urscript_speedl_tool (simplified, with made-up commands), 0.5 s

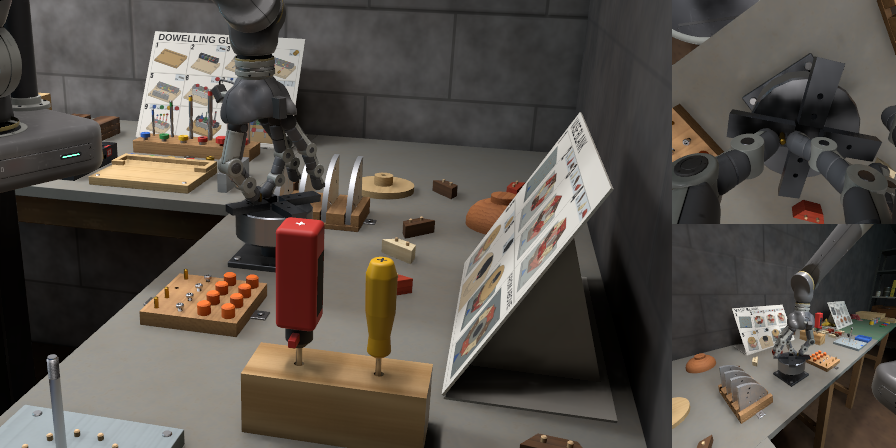R -110 352 1191, 3 100 3, 74 -5 68, 6, tips 0 -17 175, 30 95 176, 0 12 178, -30 95 176. Camera 478, 1 33 95, 100 -3 0

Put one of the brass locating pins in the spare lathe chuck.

speedl(in_tool([-0.002, -0.001, -0.023, 0.00, 0.00, -0.02]), a=5)
rq_move(221)
set_thumb([0.000, -0.012, 0.002])
set_index([0.000, 0.055, -0.035])
set_middle([0.000, 0.009, 0.000])
set_ring([0.000, 0.055, -0.035])
